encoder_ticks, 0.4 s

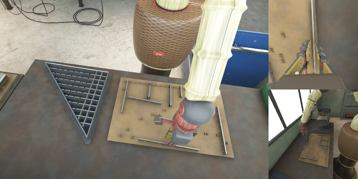R joints -13 36 41 73 0 31 -82, 626 133 72, -1 -1 -100, 100 9 -1, 12. Torso joints 384. Camera 856 15 714, -55 -11 -83, -26 97 4
1905,2455,2512,2874,2044,2399,1113,12,384

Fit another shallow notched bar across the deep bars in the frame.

1904,2465,2515,2868,2050,2389,1111,12,384
